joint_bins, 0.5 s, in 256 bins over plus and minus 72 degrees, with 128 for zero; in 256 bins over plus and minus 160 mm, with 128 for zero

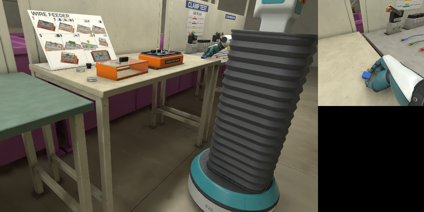R joints 3 22 94 26 -45 49, 527 -324 864, 36 52 -77, 82 -58 0, 12, tips 15 28 124, 15 65 125, 7 44 74, -10 40 66, -21 39 60. Torso joints 417. Base. Camera -323 1132 1089, 62 -68 -38, -72 -69 6

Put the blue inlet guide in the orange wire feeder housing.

129 127 132 123 122 130 0 129 136 127 129 120 126 128 128 127 128 128 127 128 128 127 128 128 128 128
